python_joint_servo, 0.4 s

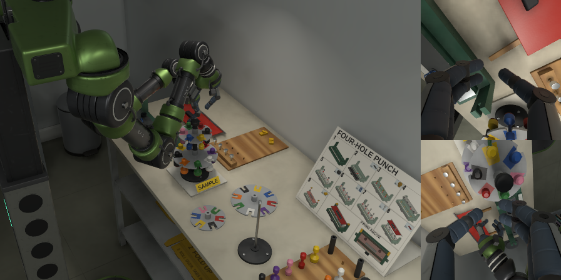R joints -38 31 101 -19 -104 -138, 526 116 1091, -11 17 -98, -98 16 14, 22, tips 0 -20 146, 12 19 147, -12 19 147. L joints 14 11 99 23 -88 133, 550 311 910, -10 10 -99, 80 -58 -14, 21, tips 0 20 145, 12 -19 146, -12 -19 146. Torso joints 675. Base. Camera -180 -1232 2038, 39 71 -58, 88 -47 2
right.servo_j([-0.662, 0.546, 1.771, -0.334, -1.814, -2.416])
right.gripper.move(0.022)
right.move_thumb(0.000, -0.020, 0.146)
right.move_index(0.012, 0.019, 0.147)
right.move_middle(-0.012, 0.019, 0.147)
left.servo_j([0.241, 0.200, 1.733, 0.402, -1.533, 2.326])
left.gripper.move(0.021)
left.move_thumb(0.000, 0.020, 0.145)
left.move_index(0.012, -0.019, 0.146)
left.move_middle(-0.012, -0.019, 0.146)
torso.move(0.675)
base.move(0.000, 0.000, 0.000)

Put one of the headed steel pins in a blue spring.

right.servo_j([-0.360, 0.426, 1.722, 0.091, -1.530, -2.721])
right.move_thumb(0.000, -0.021, 0.146)
left.servo_j([0.025, 0.284, 1.569, 0.390, -1.320, 2.483])
left.move_thumb(0.000, 0.019, 0.145)
base.move(0.000, 0.000, -0.001)
